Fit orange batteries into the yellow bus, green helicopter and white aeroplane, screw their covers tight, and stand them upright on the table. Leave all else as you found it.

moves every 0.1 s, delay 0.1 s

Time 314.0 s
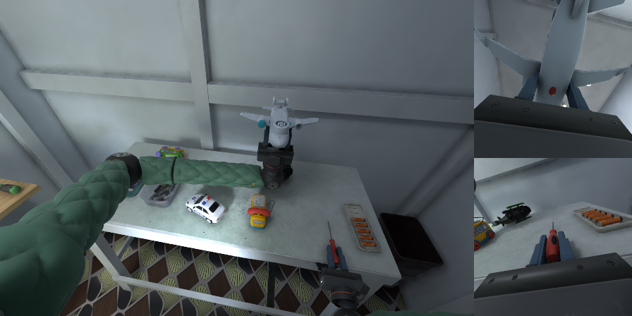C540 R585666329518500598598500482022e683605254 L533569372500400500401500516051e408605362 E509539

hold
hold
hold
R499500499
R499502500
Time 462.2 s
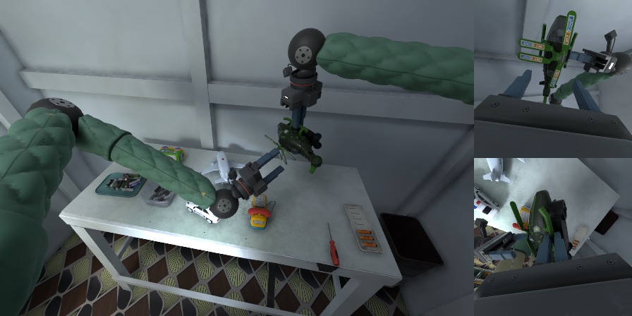C540 R551578384511599506586487550008e653533318 L536597365579462548468407481081e383561362 E509539

L511498505503500499500
L510498504503500499500e512501506
L506499502
hold
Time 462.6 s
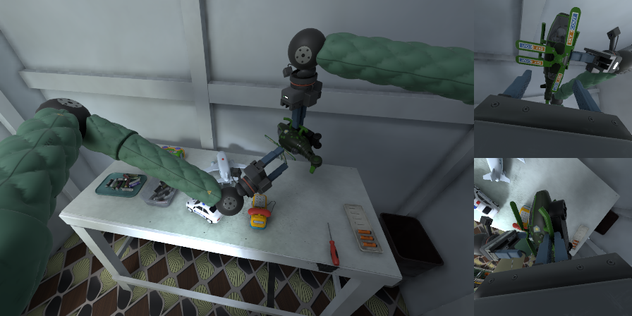C540 R551578384511599506586487550008e653533318 L541596368579459546467409476081e388561363 E509539

hold
hold
hold
hold
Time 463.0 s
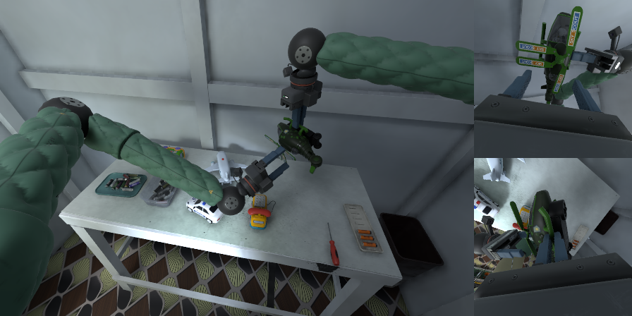C540 R551578384511599506586487550008e653533318 L541596368579460546467409476081e388561364 E509539

hold
L500499498
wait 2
L500499499
hold
L501499500
L502497500
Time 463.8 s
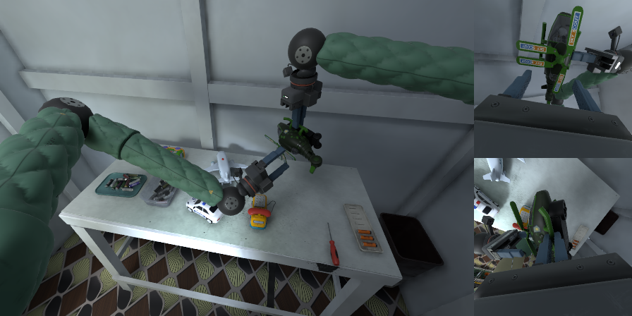C540 R551578384511599506586487550008e653533318 L541597368579460546467409476081e388561364 E509539

L504496501
L505496501
L505497501
L504496501
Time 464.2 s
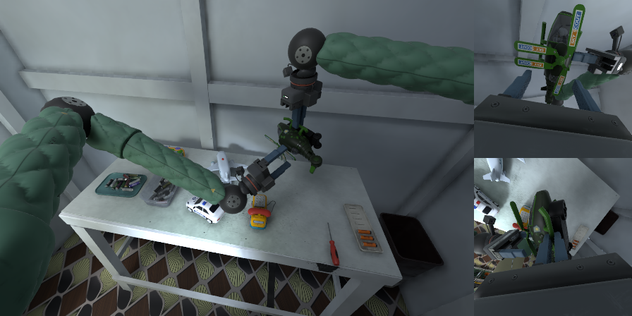C540 R551578384511599506586487550008e653533318 L543596369579460546467409476081e389561364 E509539

L504496502
L504496502
L504497501
hold
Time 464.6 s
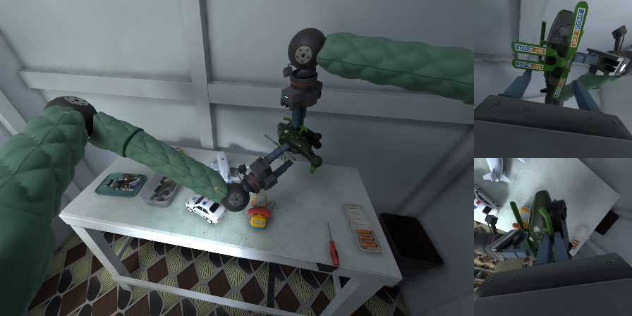C540 R551578384511599506586487550008e653533318 L545595370579460546467409476081e391561365 E509539

hold
hold
L505494507e506495503
L510490516e509492504
L510489522e509490504
